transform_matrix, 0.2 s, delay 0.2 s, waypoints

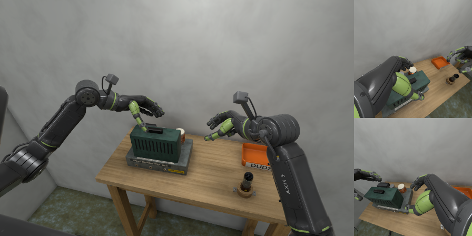R 510 -209 1057, 6 74 -66, 100 -8 0, 50, tips 15 15 124, 24 79 126, 6 79 125, -10 40 66, -21 39 60. L 530 -11 1056, -13 -69 -72, -98 19 -1, 88, tips 15 5 124, 21 -98 125, 4 -98 125, -12 -99 122, -28 -98 106. Base. Camera 31 -229 1443, 79 21 -58, 24 -97 -3
right matrix: 0.054 0.997 0.058 0.510 0.662 -0.079 0.745 -0.209 0.747 -0.002 -0.665 1.057; gripper: 0.050; thumb: 0.015 0.015 0.124; index: 0.024 0.079 0.126; middle: 0.006 0.079 0.125; ring: -0.010 0.040 0.066; little: -0.021 0.039 0.060
left matrix: -0.140 -0.982 -0.128 0.530 -0.703 0.190 -0.685 -0.011 0.697 -0.005 -0.717 1.056; gripper: 0.088; thumb: 0.015 0.005 0.124; index: 0.021 -0.098 0.125; middle: 0.004 -0.098 0.125; ring: -0.012 -0.099 0.122; little: -0.028 -0.098 0.106
base: 0.000 0.000 0.000

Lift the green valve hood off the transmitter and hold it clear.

right matrix: 0.054 0.997 0.058 0.511 0.663 -0.079 0.745 -0.210 0.747 -0.002 -0.665 1.057; thumb: 0.015 0.014 0.125; middle: 0.006 0.080 0.125; ring: -0.010 0.040 0.067
left matrix: -0.139 -0.982 -0.129 0.540 -0.703 0.190 -0.685 -0.009 0.697 -0.005 -0.717 1.026; thumb: 0.015 0.004 0.124; little: -0.028 -0.099 0.106
